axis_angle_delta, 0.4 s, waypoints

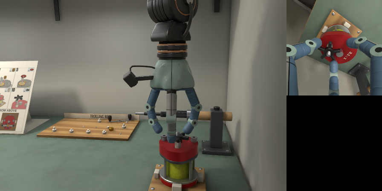R 417 -197 136, 0 0 -100, 94 34 0, 52, tips 0 -34 147, 29 17 147, -31 16 146. Base. Camera -31 -373 309, 86 47 -20, 47 -88 -3

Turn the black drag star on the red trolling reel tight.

position: 0.9 0.6 -0.1; rotation: -0.99 -0.09 0.05 0.6; gripper: 5.2; thumb: 0.0 0.0 0.0; index: 0.0 0.0 0.1; middle: 0.2 0.1 0.0
base: -0.1 0.0 0.0
